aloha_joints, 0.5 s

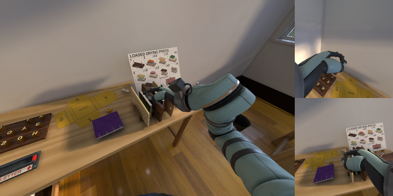R joints 60 32 -12 144 104 -136 156, 404 -46 1078, 4 76 -64, 98 -14 -11, 0, tips 28 66 79, 24 93 102, 5 33 55. L joints 1 98 48 134 94 -97 165, 458 355 1194, 78 -38 -50, -42 -91 2, 0, tips 28 -65 80, 24 -92 102, 5 -34 54. Torso joints 192. Base. Head -8 32. Camera 181 -12 1317, 72 -12 -68, -14 -99 3
[0.014, 1.719, 0.840, 2.334, 1.634, -1.702, 2.880, 0.00, 0.028, -0.065, 0.080, 0.024, -0.092, 0.102, 0.005, -0.034, 0.054, 1.039, 0.557, -0.215, 2.513, 1.811, -2.377, 2.727, 0.00, 0.028, 0.066, 0.079, 0.024, 0.093, 0.102, 0.005, 0.033, 0.055, 0.192, 0.000, 0.000, 0.000, -0.140, 0.559]

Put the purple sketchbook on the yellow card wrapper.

[0.031, 1.537, 0.823, 2.285, 1.786, -1.573, 2.462, 0.00, 0.028, -0.065, 0.079, 0.024, -0.092, 0.102, 0.005, -0.034, 0.054, 1.283, 0.571, -0.509, 2.399, 1.742, -2.401, 2.761, 0.00, 0.028, 0.065, 0.080, 0.024, 0.092, 0.102, 0.005, 0.034, 0.053, 0.192, 0.000, 0.000, 0.000, -0.138, 0.558]
